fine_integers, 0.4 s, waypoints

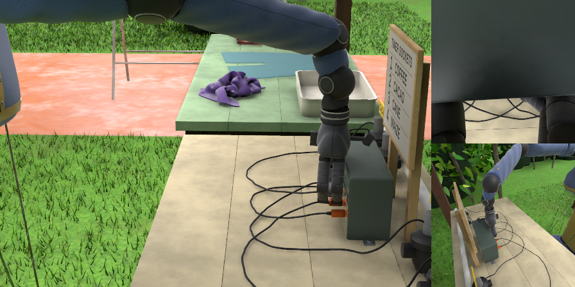R 926 135 55, -1 2 -100, 6 -100 -2, 14, tips 0 -19 159, 15 17 160, -15 17 160. Camera 1084 -1346 664, -26 91 -31, 96 27 -1
92607,13515,5548,-31217,-980,80,1355,0,-1862,15879,1517,1742,16018,-1517,1745,15987

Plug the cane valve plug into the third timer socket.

90801,13083,9207,-31221,-975,84,5950,0,-4186,16793,1517,4139,17177,-1517,4142,17145
